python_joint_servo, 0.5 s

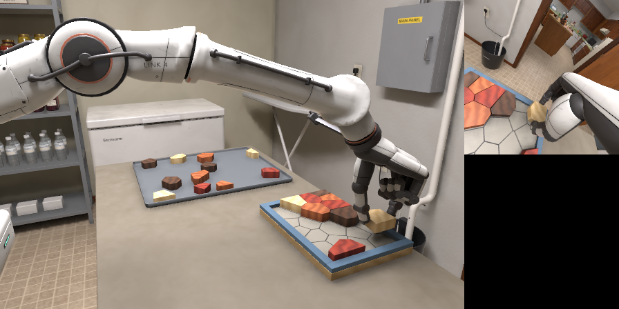R joints 9 63 45 -6 41 -19, 926 -102 925, 1 0 -100, 100 -7 1, 30, tips 22 31 176, 22 101 178, 9 63 92, -14 60 82, -31 59 75. Torso joints 554. Base. Camera 388 -586 1283, 35 88 -32, 93 -38 -2
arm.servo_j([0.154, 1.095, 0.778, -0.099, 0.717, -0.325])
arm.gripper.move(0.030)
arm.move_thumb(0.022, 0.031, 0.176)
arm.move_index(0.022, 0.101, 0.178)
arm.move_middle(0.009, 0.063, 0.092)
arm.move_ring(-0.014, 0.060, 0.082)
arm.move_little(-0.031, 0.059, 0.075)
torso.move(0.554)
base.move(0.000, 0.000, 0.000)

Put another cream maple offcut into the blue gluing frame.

arm.servo_j([0.170, 1.116, 0.747, -0.092, 0.726, -0.350])
arm.gripper.move(0.015)
arm.move_thumb(0.021, 0.037, 0.175)
arm.move_index(0.022, 0.095, 0.178)
arm.move_ring(-0.014, 0.059, 0.082)
arm.move_little(-0.030, 0.058, 0.075)
